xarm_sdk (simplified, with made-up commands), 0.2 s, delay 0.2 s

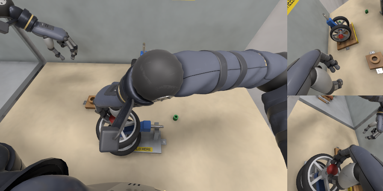R 268 130 206, 0 0 -100, 24 97 0, 24, tips 15 29 124, 24 68 125, 7 67 125, -10 42 56, -22 42 51. L 500 430 202, 0 0 -100, -50 87 0, 24, tips 15 -27 124, 24 -66 125, 6 -67 126, -10 -40 66, -21 -39 60. Base. Camera 123 16 530, 59 13 -80, 21 -98 0
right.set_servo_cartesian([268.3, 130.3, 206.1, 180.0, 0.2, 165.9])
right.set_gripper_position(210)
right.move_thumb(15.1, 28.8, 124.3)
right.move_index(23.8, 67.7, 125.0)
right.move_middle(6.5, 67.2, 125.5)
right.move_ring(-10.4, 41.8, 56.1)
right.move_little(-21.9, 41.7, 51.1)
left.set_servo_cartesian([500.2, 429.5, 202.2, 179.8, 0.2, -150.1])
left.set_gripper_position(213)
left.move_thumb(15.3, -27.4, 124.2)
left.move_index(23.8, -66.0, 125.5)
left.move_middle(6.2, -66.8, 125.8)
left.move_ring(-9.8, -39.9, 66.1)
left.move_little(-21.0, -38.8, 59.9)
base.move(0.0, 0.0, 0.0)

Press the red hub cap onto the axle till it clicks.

right.set_servo_cartesian([268.9, 129.6, 202.1, 179.6, 0.9, 165.9])
right.set_gripper_position(79)
right.move_thumb(16.1, 33.6, 123.3)
right.move_index(23.8, 65.6, 125.0)
right.move_middle(6.3, 63.9, 124.1)
right.move_ring(-10.3, 42.4, 57.2)
right.move_little(-20.9, 41.7, 52.1)
left.set_servo_cartesian([500.0, 429.7, 202.3, 179.8, 0.2, -150.1])
left.move_thumb(15.5, -27.4, 124.2)
left.move_index(23.7, -65.4, 125.5)
left.move_middle(6.1, -66.9, 125.8)
left.move_ring(-9.9, -39.9, 65.9)
left.move_little(-20.8, -38.7, 60.0)
